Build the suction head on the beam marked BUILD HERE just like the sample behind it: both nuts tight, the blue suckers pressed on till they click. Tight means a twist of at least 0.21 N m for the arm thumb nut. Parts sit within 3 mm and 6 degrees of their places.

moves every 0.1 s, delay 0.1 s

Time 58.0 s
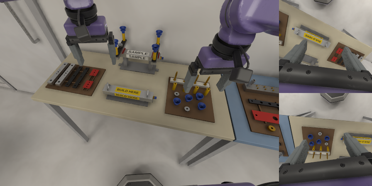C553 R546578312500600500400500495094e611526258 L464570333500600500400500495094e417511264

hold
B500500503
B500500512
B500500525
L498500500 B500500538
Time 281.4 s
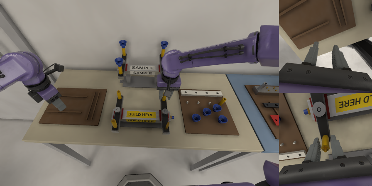C553 R528630341500600500400500504030e580530292 L414619322500600500580500440038e366570253

R500464500e508490488
R504457500
R510458500
R523471501
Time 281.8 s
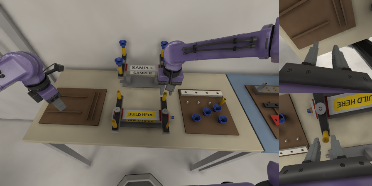C553 R529620341500600500400500504030e582528289 L414619322500600500580500440038e366570253

R539489502
R553505503e536508486
R564515503e541514486
R569519503e543518484
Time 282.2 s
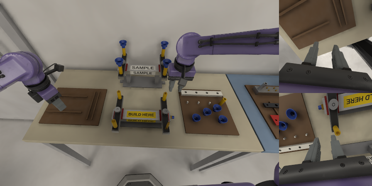C553 R540616341500600500400500504030e589526284 L414619322500600500580500440038e367570253

R571521503e541520483
R571522503e539522482
R571522503e537523482
R571522504e535524481
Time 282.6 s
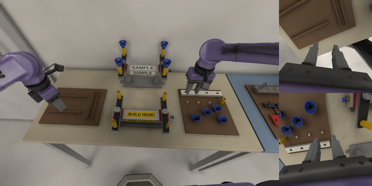C553 R562622343499600500400499504030e602532279 L414619322500600500580500440038e366570253

R572522503e532525482
R572522503e529526482
R572522503e526526483
R570521503e522525485
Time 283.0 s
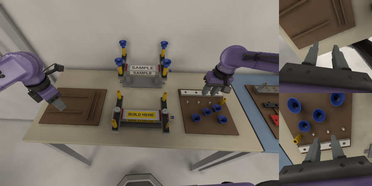C553 R583629344499600500400499504030e613540273 L414619322500600500580500440038e366570253

R566520503e519524488
R557517503
R544513502
R528508501
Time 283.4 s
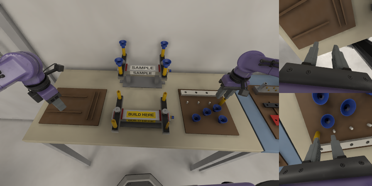C553 R603635345499600500400499504030e619548269 L414619322500600500580500440038e366570253

R515504501
hold
hold
hold
